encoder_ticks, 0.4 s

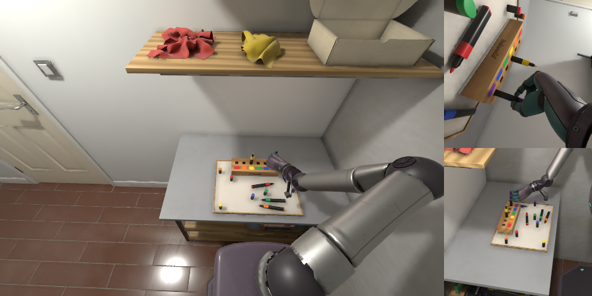R joints 57 70 35 108 -59 -36 -86, 600 -107 120, 84 -27 -46, 30 95 -1, 3, tips 15 34 125, 16 60 126, 7 44 66, -10 42 59, -21 41 53. Torso joints 785. Base. Camera 20 155 868, 65 2 -76, 3 -100 0
2692,2840,2452,3281,1377,1637,1073,3,15,34,125,16,60,126,7,44,66,-10,42,59,-21,41,53,785,0,0,2048

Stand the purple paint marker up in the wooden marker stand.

2679,2881,2433,3255,1370,1621,1061,0,15,38,123,17,55,124,7,44,66,-10,42,59,-21,41,53,785,0,0,2048
